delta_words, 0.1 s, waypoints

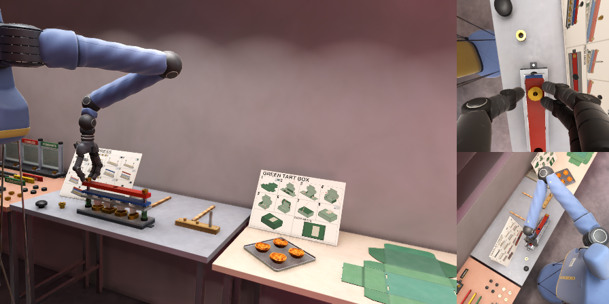R -653 439 1562, 0 100 0, 48 0 88, 30, tips 0 -27 176, 15 26 178, -15 25 178. Base. Camera 1419, 1 17 99, 100 -7 0

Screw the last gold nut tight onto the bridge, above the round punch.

R up 1 cw 1 close 8t500504500i500495500m500495500 B500500500
